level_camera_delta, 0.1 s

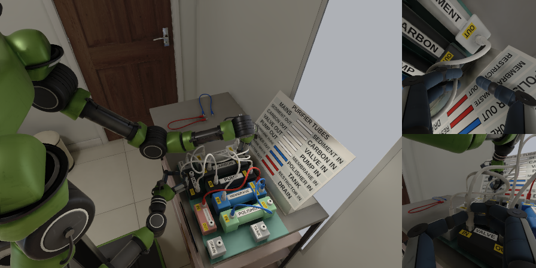R -70 787 578, 63 -12 77, 77 -8 -64, 4, tips 0 -10 125, 12 11 130, -12 12 131. L 215 780 708, 8 99 12, 54 -14 83, 23, tips 0 20 130, 12 -19 131, -12 -20 131. Base. Camera 1757, 1 70 72, 100 -1 0

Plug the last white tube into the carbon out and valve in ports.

R500500500500500500496t500519485i500481488m500480487 L499509501500500500499t500500500i500500500m500502499 B500500500
